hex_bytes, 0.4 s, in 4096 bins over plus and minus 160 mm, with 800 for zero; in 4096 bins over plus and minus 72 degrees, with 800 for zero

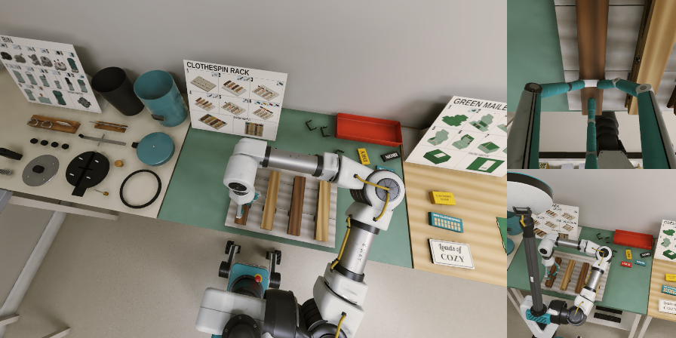R -43 749 138, -3 100 -9, 75 -4 -66, 28, tips 0 -20 197, 16 8 197, -21 12 199. Base. Camera 1634, 0 93 36, 100 0 0

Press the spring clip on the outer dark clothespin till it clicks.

7E481168680080080083F8007307FA8BD87380077784C7FD7FF7FC7FF
